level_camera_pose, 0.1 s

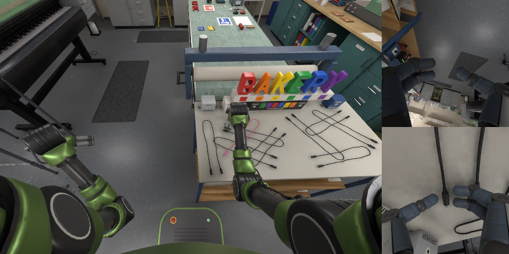R 236 744 537, -8 100 3, -38 0 -92, 22, tips 0 -20 129, 12 20 130, -12 19 130. L -482 586 319, 11 87 48, -98 19 -11, 31, tips 0 25 130, 12 -24 131, -12 -24 131. Base. Head 0 55. Camera 750, 0 82 57, 100 0 0
R559686384492600503462500408022t500500500i500500500m500500500 L379646330511587548402519489031t500500500i500500500m500500500 B500500500 E500500

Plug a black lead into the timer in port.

R559688384492600503462500408015t500506498i500496499m500496499 L379647330511587548402519489032
